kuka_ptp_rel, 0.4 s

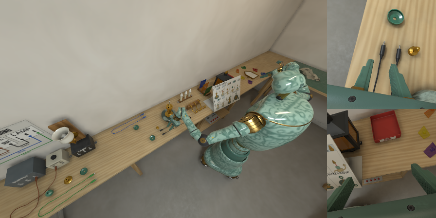R joints -41 58 83 120 119 -103 31, 337 -555 306, 64 1 -77, 1 -100 -1, 110. L joints 33 51 -16 86 62 -124 133, 475 584 86, 3 56 -83, 100 -3 2, 31. Torso joints 319. Base. Camera 46 922 1048, 53 -34 -78, -55 -84 -1

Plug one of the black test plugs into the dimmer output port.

L: PTP_REL {A1 0.14, A2 0.26, A3 -1.45, A4 -4.68, A5 -3.84, A6 7.40, A7 -4.53}
